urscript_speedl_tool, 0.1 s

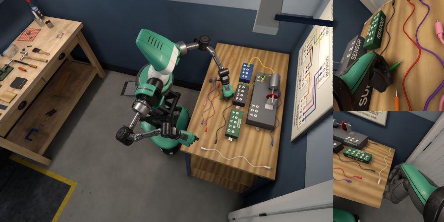R 16 1116 456, 13 94 32, 90 3 -43, 9, tips 17 30 106, 18 64 108, 6 43 74, -10 40 66, -22 39 59. L 311 1352 862, 10 99 5, -21 -3 98, 0, tips 18 -36 106, 20 -53 106, 7 -43 68, -10 -40 60, -21 -40 54. Base. Camera 1347, -10 86 50, 99 11 0

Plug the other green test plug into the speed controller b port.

speedl(in_tool([0.000, 0.000, 0.000, 0.00, 0.00, 0.00]), a=5) # right
rq_move(231) # right
set_thumb([0.000, 0.000, 0.000]) # right
set_index([0.000, 0.000, 0.000]) # right
set_middle([0.000, 0.000, 0.000]) # right
set_ring([0.000, 0.000, 0.000]) # right
set_little([0.000, 0.000, 0.000]) # right
speedl(in_tool([0.000, 0.000, 0.000, 0.00, 0.00, 0.00]), a=5) # left
rq_move(227) # left
set_thumb([0.009, 0.009, 0.001]) # left
set_index([0.000, -0.023, 0.005]) # left
set_middle([0.000, 0.000, 0.000]) # left
set_ring([0.000, 0.000, 0.000]) # left
set_little([0.000, 0.000, 0.000]) # left
set_base([0.000, 0.000, 0.00])
